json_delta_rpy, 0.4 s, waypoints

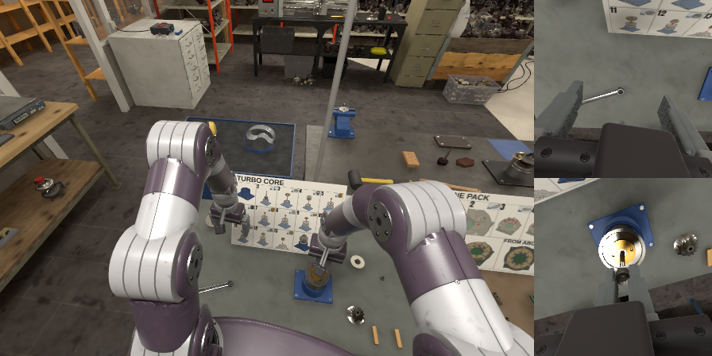R 382 -47 1074, 1 0 -100, 1 -100 0, 16. L 412 259 1094, 1 0 -100, 1 -100 0, 94. Base. Camera 21 23 1787, 67 19 -72, 28 -96 0

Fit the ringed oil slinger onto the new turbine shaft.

{"right": {"position": {"x": 0.7, "y": -0.4, "z": -10.1}, "rotation": {"roll": 0.0, "pitch": -0.3, "yaw": -0.1}, "grip": 0.01}, "left": {"position": {"x": -0.3, "y": 0.2, "z": 0.0}}, "base": {"forward": 0.4, "left": 0.0, "turn_left": 0.0}}
